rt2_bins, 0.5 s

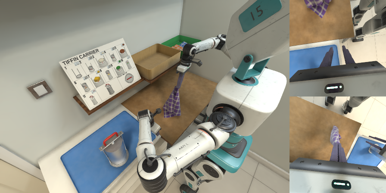R 403 -28 294, 2 18 -98, -17 97 17, 2. L 352 279 115, 0 -32 -95, -100 -1 0, 39. Base. Camera 30 641 900, 54 -49 -69, -70 -71 -5

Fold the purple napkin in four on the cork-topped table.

0 126 84 87 129 130 128 249 128 128 128 128 128 128 178 128 128 128
